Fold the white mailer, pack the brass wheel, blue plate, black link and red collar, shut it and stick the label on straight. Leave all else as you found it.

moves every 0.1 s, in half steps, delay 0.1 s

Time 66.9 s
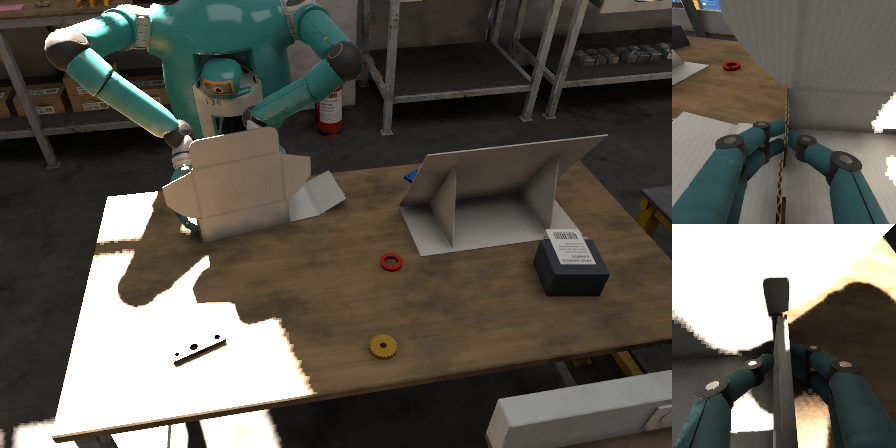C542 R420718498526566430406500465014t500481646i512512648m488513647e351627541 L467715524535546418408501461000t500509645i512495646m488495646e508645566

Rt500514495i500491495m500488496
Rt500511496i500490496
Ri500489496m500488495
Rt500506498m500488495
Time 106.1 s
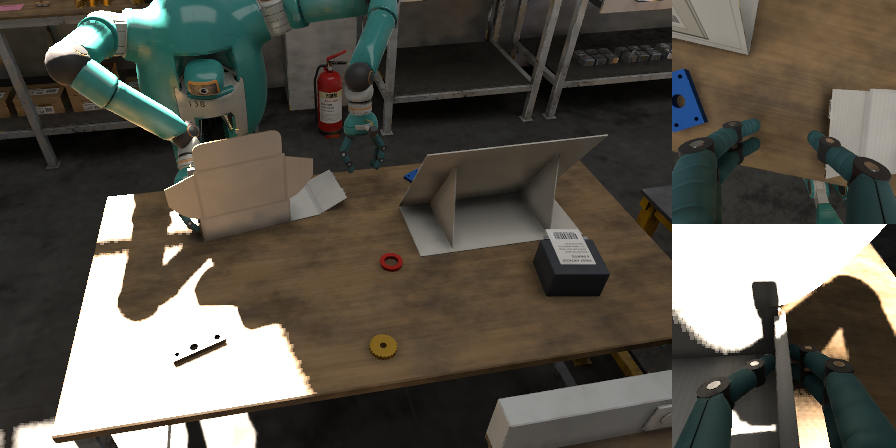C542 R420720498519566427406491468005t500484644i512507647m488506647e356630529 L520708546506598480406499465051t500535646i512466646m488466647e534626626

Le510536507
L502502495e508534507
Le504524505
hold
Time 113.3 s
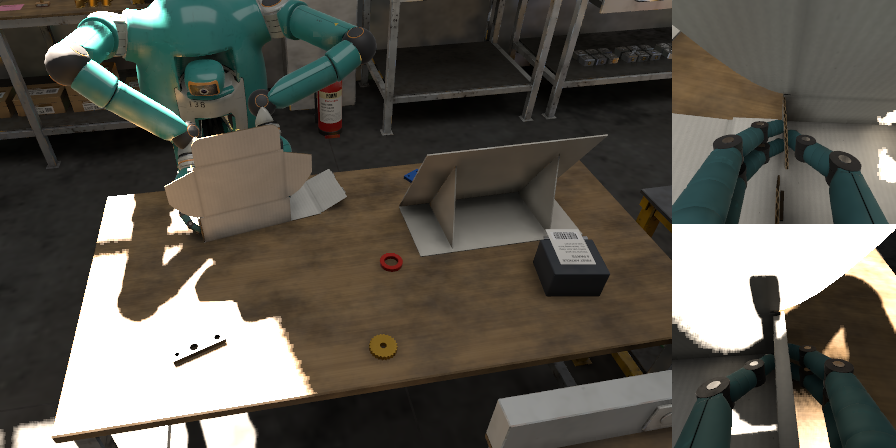C542 R420720498519566427406492467005t500484644i512507647m488506647e356630528 L469713521523576440407500464000t500509645i512493646m488495647e517646592

L500502496t500494498i500505498m500505498
L500500496500500500500t500501500i500499500m500499500
L502500495t500502500i500498500m500498500
L502500495t500503500i500497500m500497500
L502496499t500504499i500496499m500496499
L497482517508500503500t500512500i500488500m500486500
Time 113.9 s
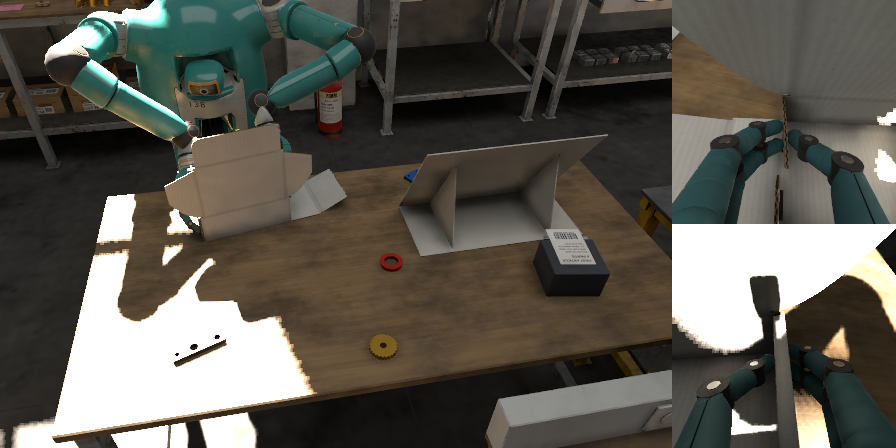C542 R420720498519566427406492467005t500484644i512507647m488506647e356630528 L469712521523576439407500464003t500512645i512490647m488492647e517646592

L493468536514500507500t500520500i500480500m500478500
L492456554519500509500t500520500i500479500m500477500
L502452565524500509500t500513500i500485500
L540468557524500509500
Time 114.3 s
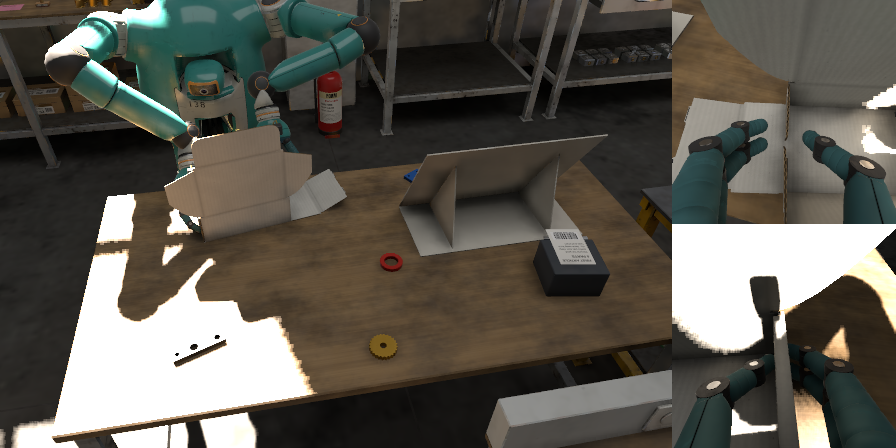C542 R420720498519566427406492467005t500484644i512506647m488506647e356630528 L467704531520583448407500464043t500531645i512472647m488472647e520640595

L582492543524498509500
L609510531522498510500
L616518521520500510500e541486587
L615520519519500509500
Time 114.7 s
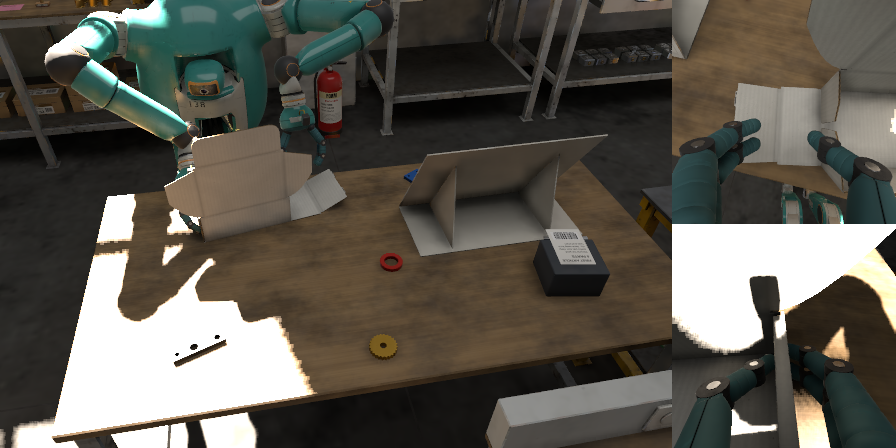C542 R420720498519566427406492467005t500484644i512506647m488506647e356630528 L485703541515591462407500463051t500535645i512467647m488466646e529635610

L615520519519500507500
L615524519519500507500
L610520517517500508500
L588514514513500505500
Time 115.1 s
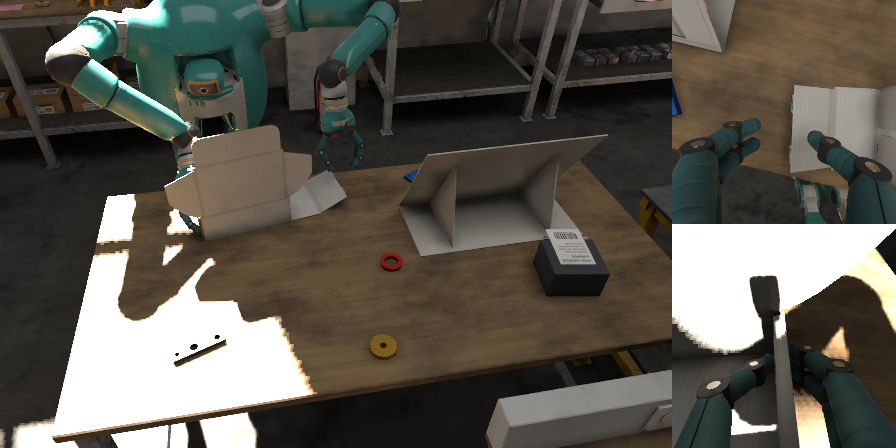C542 R420720498519566427406492467005t500484644i512506647m488506647e356630529 L509707545509596475407499463051t500535645i512467647m488466646e535633625

L563512508511500504500
L534508502
hold
hold
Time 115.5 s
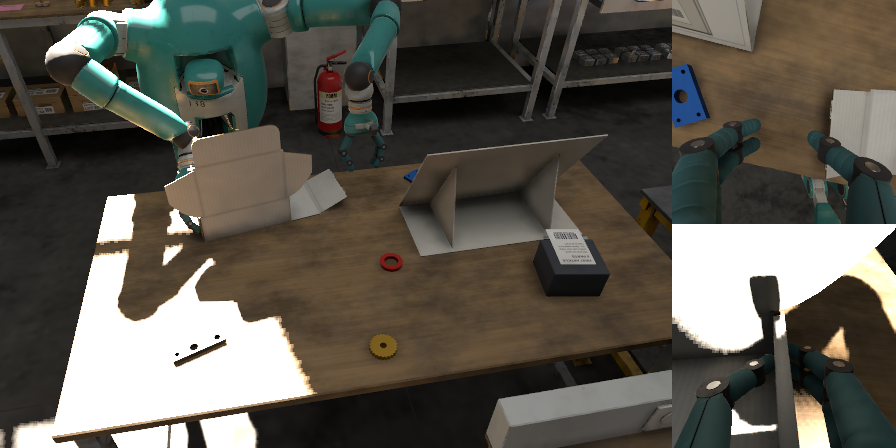C542 R420720498519566427406492467005t500484644i512506647m488506647e356630529 L520708548507598480407499463051t500535645i512467647m488466646e536634629

hold
hold
L497530495
L492558493e500516485
